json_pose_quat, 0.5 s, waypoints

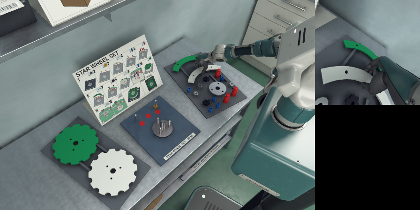R 462 -568 806, 0 0 -100, 88 -48 0, 27, tips 14 25 124, 25 66 126, 6 67 125, -10 42 56, -22 42 51. Base. Camera 147 420 1812, 31 -51 -80, -85 -53 1
{"arm": {"position": [0.462, -0.568, 0.806], "rotation": [0.001, -0.860, -0.511, 0.002], "gripper": 0.027, "thumb": [0.014, 0.025, 0.124], "index": [0.025, 0.066, 0.126], "middle": [0.006, 0.067, 0.125], "ring": [-0.010, 0.042, 0.056], "little": [-0.022, 0.042, 0.051]}, "base": [0.000, 0.000, 0.000]}

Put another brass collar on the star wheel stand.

{"arm": {"position": [0.461, -0.568, 0.801], "rotation": [0.002, -0.860, -0.511, 0.001], "gripper": 0.012, "thumb": [0.016, 0.037, 0.121], "index": [0.024, 0.060, 0.124], "middle": [0.006, 0.061, 0.123], "ring": [-0.010, 0.043, 0.056]}}
